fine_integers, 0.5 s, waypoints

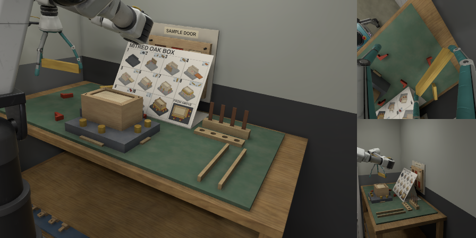R 521 -423 175, 9 -3 -100, 50 -86 7, 175, tips 0 -111 194, 90 51 197, -90 51 197. Base. Camera -570 143 456, 56 -74 -39, -77 -63 8
52128,-42346,17510,29839,8008,1165,17490,0,-11123,19360,9033,5138,19678,-9020,5114,19700,0,0,0

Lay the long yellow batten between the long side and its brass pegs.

52197,-42285,17467,29885,7996,1161,17472,0,-11142,19351,6862,4816,20367,-6909,4739,20380,-1130,201,-195
